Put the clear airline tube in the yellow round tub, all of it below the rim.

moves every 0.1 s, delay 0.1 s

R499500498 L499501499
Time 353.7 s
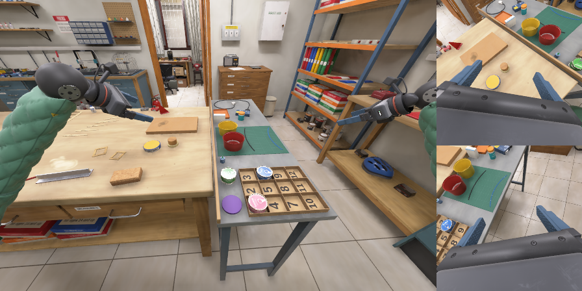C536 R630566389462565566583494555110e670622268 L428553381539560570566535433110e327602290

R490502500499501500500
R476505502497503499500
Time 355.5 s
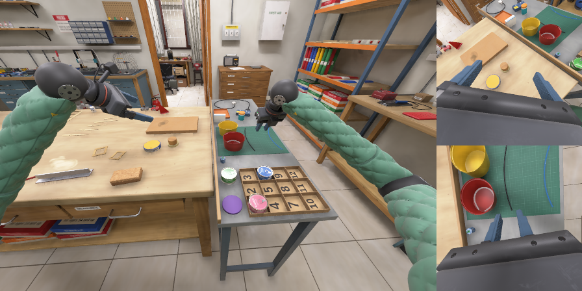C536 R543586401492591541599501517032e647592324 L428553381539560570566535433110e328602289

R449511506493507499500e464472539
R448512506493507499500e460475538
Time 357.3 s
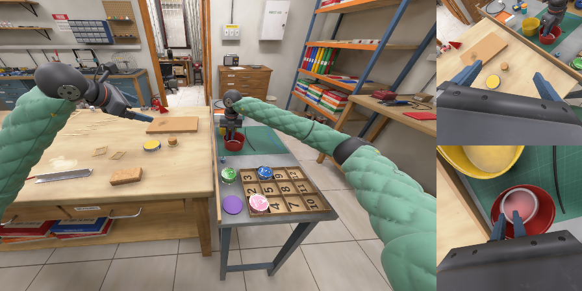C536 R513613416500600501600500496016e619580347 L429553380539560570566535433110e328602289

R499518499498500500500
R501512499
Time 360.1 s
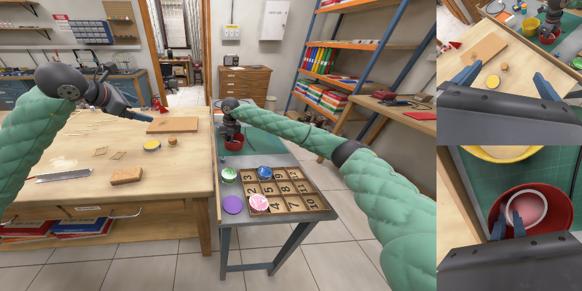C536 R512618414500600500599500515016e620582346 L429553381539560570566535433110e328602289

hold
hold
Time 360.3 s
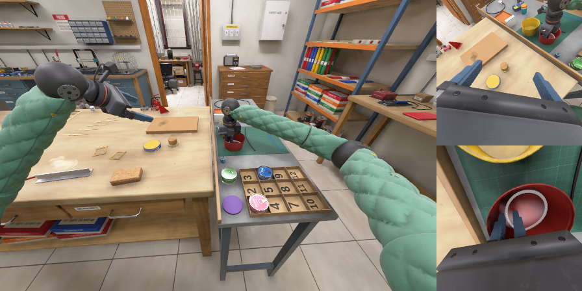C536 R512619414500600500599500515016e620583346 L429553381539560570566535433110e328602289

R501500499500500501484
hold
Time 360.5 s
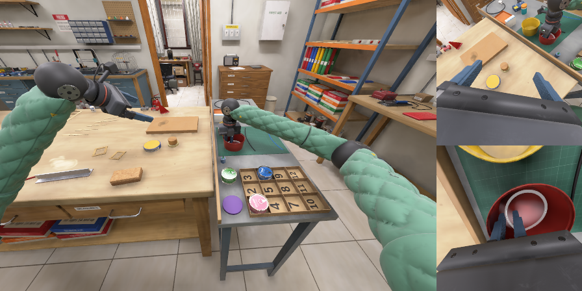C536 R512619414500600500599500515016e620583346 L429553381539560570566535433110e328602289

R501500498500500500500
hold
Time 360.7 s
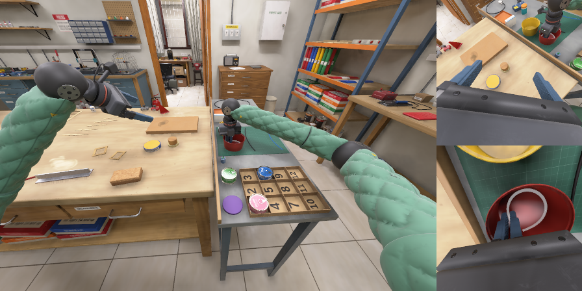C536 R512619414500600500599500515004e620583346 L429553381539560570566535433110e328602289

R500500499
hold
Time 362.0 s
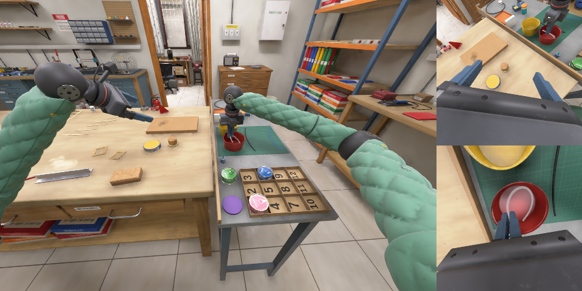C536 R515597415498600510599501515004e624567346 L429553380539560570566535433110e328602289

R505448505513500503500
R506449506514500503500
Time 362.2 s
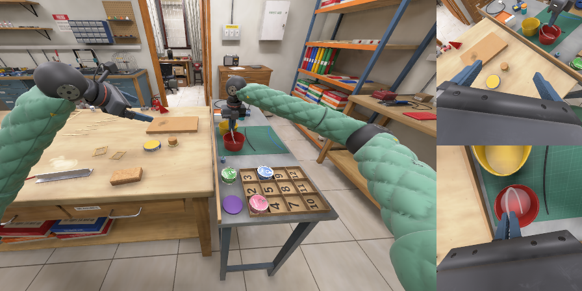C536 R515588416496599516599502515004e627562346 L429553381539560570566535433110e328602289

R506455509513500503500
R505469521510500502500
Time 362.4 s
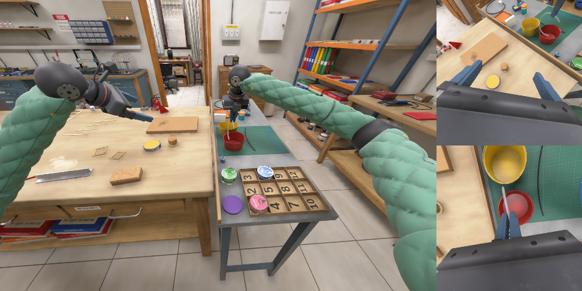C536 R517577418494596527599502515004e629558345 L429553381539560570566535433110e328602289

R503484534506500501500
R502496543503500501500
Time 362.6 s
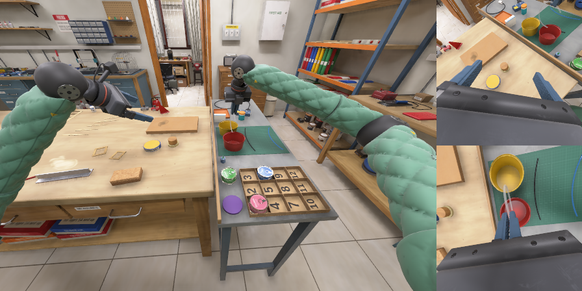C536 R517572423493594532599502515004e627556346 L429553381539560570566535433110e328602290

R502501547503500501500
R503503542503500500500
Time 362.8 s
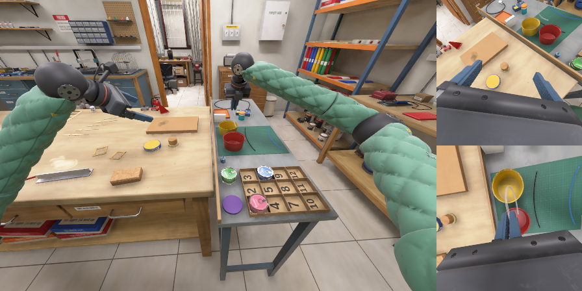C536 R518571433492594534599503515004e623556348 L429553381539560570566535433110e328602289

R503501534
R503500519
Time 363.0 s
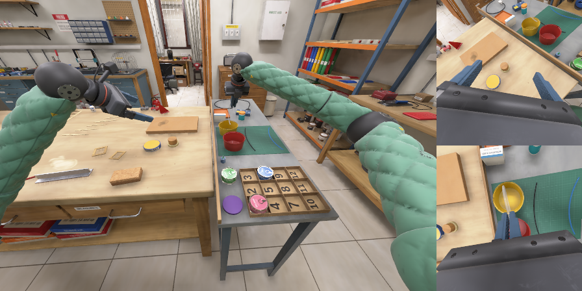C536 R518572442492593535599502515004e620555349 L429553381539560570566535433110e328602289

hold
hold
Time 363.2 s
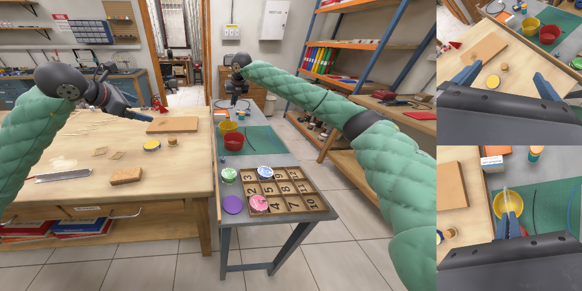C536 R518572445493593536599502515004e620555349 L429553380539560570566535433110e328602289

hold
hold
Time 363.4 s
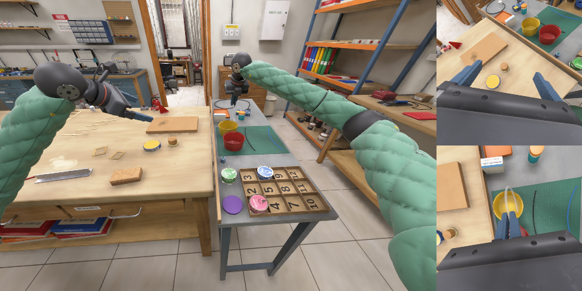C536 R518572445492593536599502515004e620555350 L429553380539560570566535433110e328602289

R500513499
R499525498499500500500
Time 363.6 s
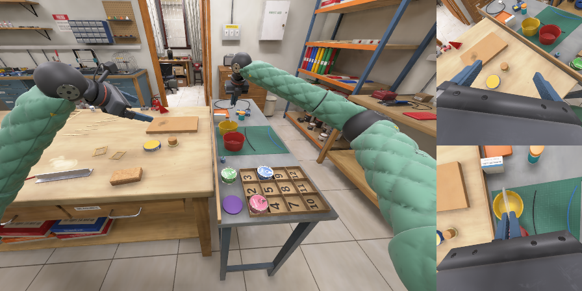C536 R518572445492593536599502515004e620556349 L429553381539560570566535433110e328602289

R499535498498500500500
R499539498498500500500
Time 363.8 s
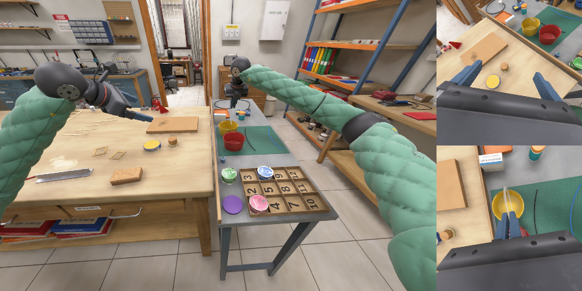C536 R518579445493593535599502515004e620560349 L429553381539560570566535433110e328602289

R494540499498500499500
R489534501498500499500
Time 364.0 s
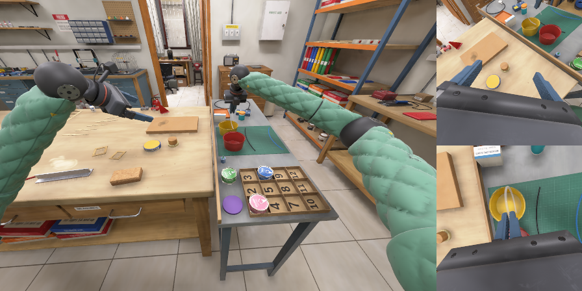C536 R517588445493594533599502515004e619564349 L429553381539560570566535433110e328602289

R484531502498500499500
R484528503498500499500
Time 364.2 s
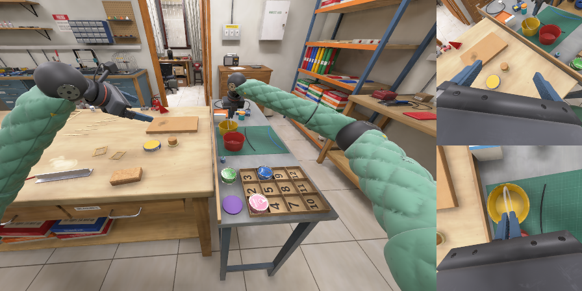C536 R514595446494595532599501515004e616567351 L429553381539560570566535433110e328602289

R486529504
R490528506
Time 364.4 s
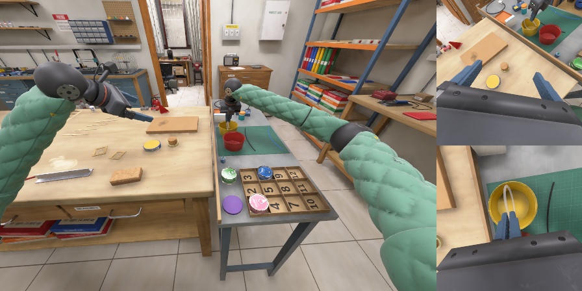C536 R510601447495595530599501515004e613569352 L429553380539560570566535433110e328602289

R493526506500500500500
R496526506
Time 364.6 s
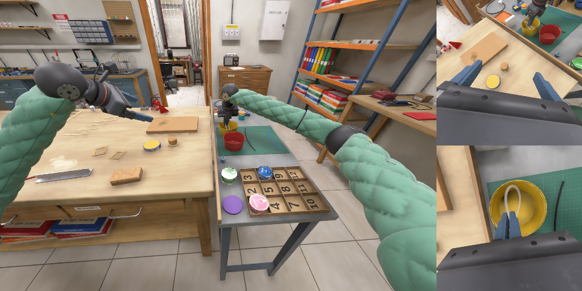C536 R508607448495595530599501515004e611572352 L429553380539560570566535433110e328602289

R497523506
R498519505
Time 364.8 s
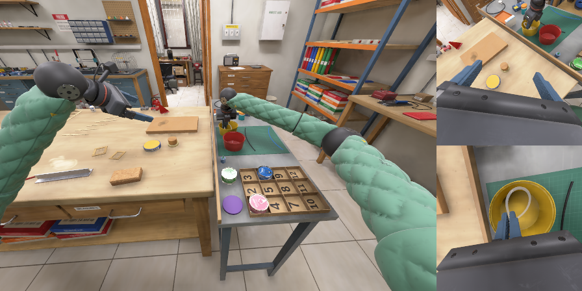C536 R507613450495595530599501515004e609574353 L429553380539560570566535433110e328602289

R499510502
hold
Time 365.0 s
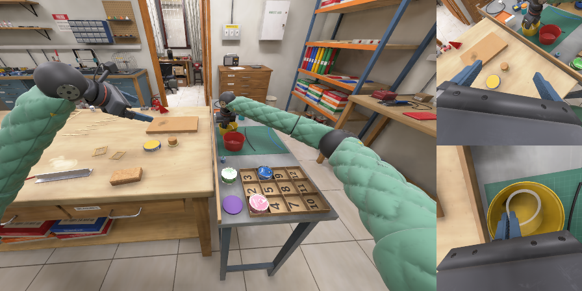C536 R507616451495595530599500515004e608575353 L429553380539560570566535433110e328602289

hold
hold
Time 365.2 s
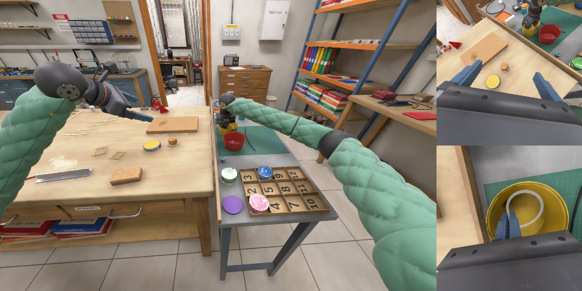C536 R507616451495595530599501515004e609575353 L429553380539560570566535433110e328602289

hold
R500500499500500500512
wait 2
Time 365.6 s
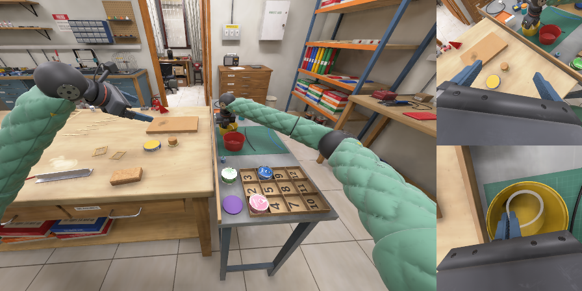C536 R507617451495595530599500515004e608575353 L429553380539560570566535433110e328602289

hold
R501495499
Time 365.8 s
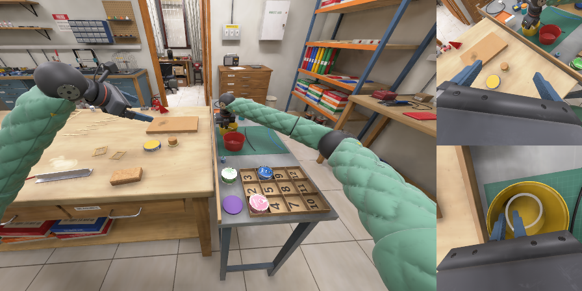C536 R507617451495595530599500515016e608575353 L429553380539560570566535433110e328602289

R502486498
R502476496
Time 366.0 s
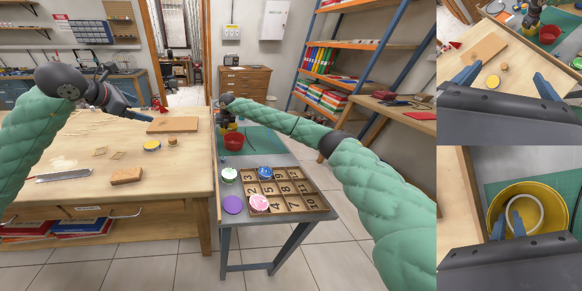C536 R507615451495595530599500515016e609574353 L429553380539560570566535433110e328602289

R503470494
R504465490501500500540
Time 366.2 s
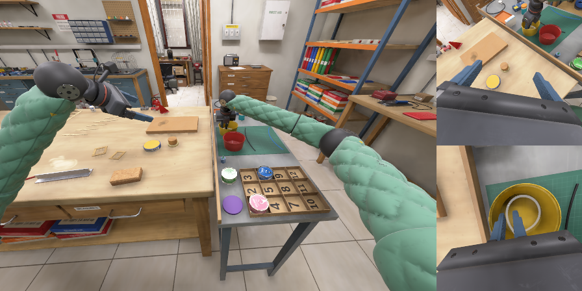C536 R507610450495595530599500515016e609571353 L429553380539560570566535433110e328602289

R506463487502500501540
R507460484503500501540
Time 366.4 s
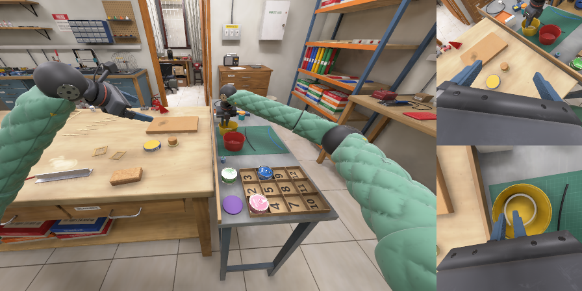C536 R508602448495595531599500516020e612568352 L429553380539560570566535433110e328602289

R508459481503500502529
R507462481503500502500
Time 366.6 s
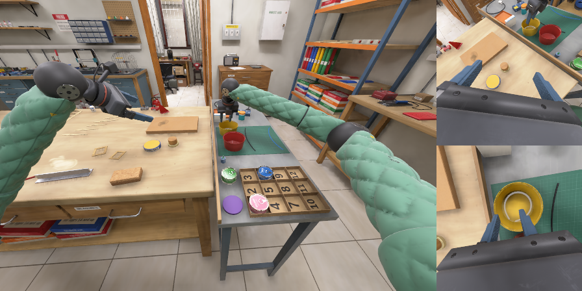C536 R509593445494594533599501516056e615565351 L429553380539560570566535433110e328602289

R507467484
R504479489501500501500
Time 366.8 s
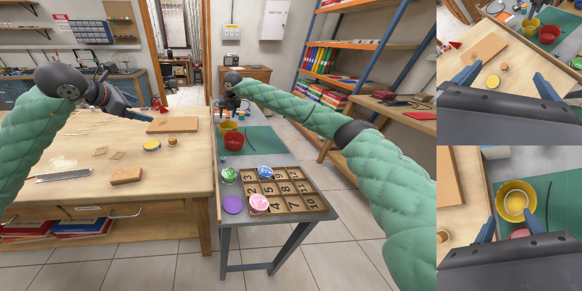C536 R511585441493593536599502515060e618562350 L429553380539560570566535433110e328602289

R502491495
hold
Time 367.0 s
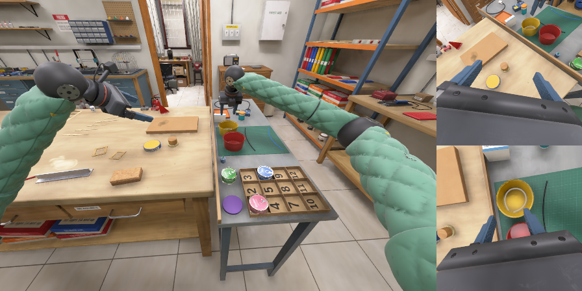C536 R511582439492593536599502516060e619561350 L429553381539560570566535433110e328602289

hold
hold
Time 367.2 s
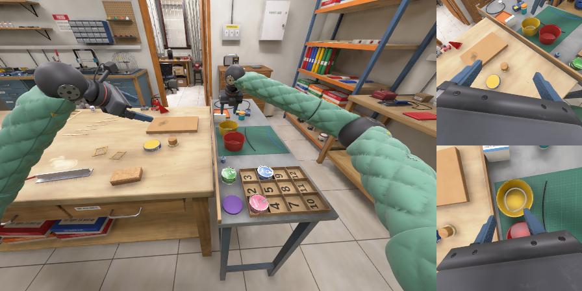C536 R511582439492593536599502515060e619561350 L429553381539560570566535433110e328602289

hold
hold
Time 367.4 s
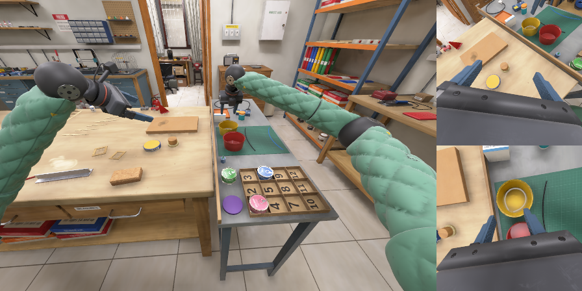C536 R511582439492593536599502515060e619561350 L429553381539560570566535433110e328602289

R501499498
hold
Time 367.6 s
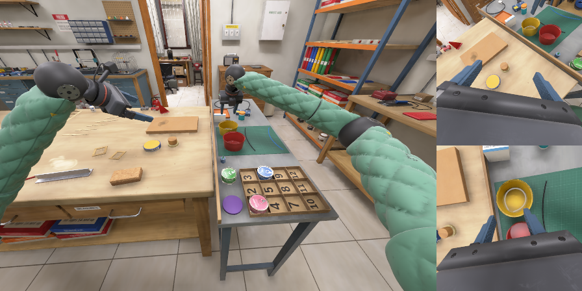C536 R511582439492593536599502515060e619561350 L429553381539560570566535433110e328602289

hold
hold
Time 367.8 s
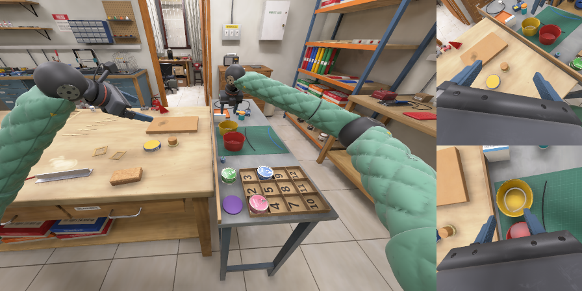C536 R511581439492593536599502515060e619561350 L429553381539560570566535433110e328602289

hold
hold
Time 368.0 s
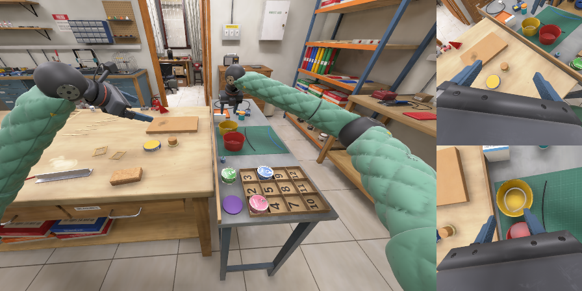C536 R511581439492593536599502515060e619561350 L429553381539560570566535433110e328602289

done
